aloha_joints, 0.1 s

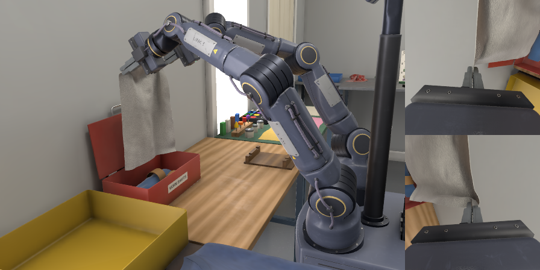R joints -37 40 6 41 -54 61 -54, 663 17 442, 87 4 -50, 50 3 87, 2. L joints 6 24 38 57 -55 55 -68, 663 222 441, 86 0 -50, -50 1 -86, 2. Torso joints 422. Camera -61 1112 560, 45 -85 -28, -89 -46 -4
[0.098, 0.413, 0.656, 0.988, -0.966, 0.964, -1.181, 0.02, -0.644, 0.700, 0.107, 0.722, -0.942, 1.059, -0.938, 0.02, 0.422]

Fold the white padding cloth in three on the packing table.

[0.098, 0.413, 0.656, 0.989, -0.966, 0.963, -1.180, 0.00, -0.644, 0.700, 0.107, 0.722, -0.942, 1.058, -0.936, 0.02, 0.422]
